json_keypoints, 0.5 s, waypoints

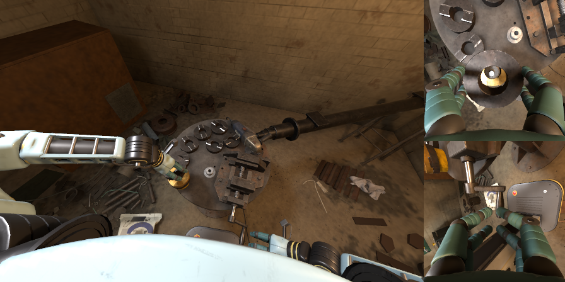R 156 -146 814, 11 67 -73, -12 -72 -68, 5, tips 18 -11 131, 19 11 131, -19 11 131, -19 -11 131. L 354 206 932, 25 -15 -96, -51 -86 0, 89, tips 19 50 131, 19 -55 131, -19 -54 132, -19 51 132. Base. Head 9 54. Camera 125 12 1471, 58 9 -81, 15 -99 0
{"right": {"points": [142.5, -226.5, 901.5, 157.7, -136.6, 822.3, 154.6, -155.0, 805.0], "thumb": [18.4, -10.7, 131.0], "index": [18.6, 11.0, 131.0], "middle": [-18.6, 11.0, 131.4], "ring": [-18.6, -10.9, 131.2]}, "left": {"points": [323.6, 224.4, 1046.5, 326.3, 159.2, 931.9, 381.6, 253.6, 931.7], "thumb": [19.0, 50.4, 131.0], "index": [18.6, -55.2, 131.4], "middle": [-18.6, -54.3, 131.9], "ring": [-18.6, 50.5, 132.1]}, "base": [0.0, 0.0, 0.000], "head": [0.150, 0.941]}

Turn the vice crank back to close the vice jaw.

{"right": {"points": [142.5, -224.1, 893.0, 158.1, -133.6, 814.8, 155.1, -152.0, 797.1], "thumb": [18.3, -10.6, 131.4], "index": [18.6, 11.3, 130.7], "middle": [-18.6, 10.8, 131.4], "ring": [-18.6, -10.7, 131.3]}, "left": {"points": [323.3, 224.9, 1035.3, 329.8, 166.6, 920.4, 377.4, 248.5, 920.6], "thumb": [18.4, 21.3, 129.2], "index": [19.6, -5.4, 125.4], "middle": [-18.6, -6.3, 125.9], "ring": [-18.6, 5.5, 125.1]}, "base": [-0.1, 0.0, 0.000]}
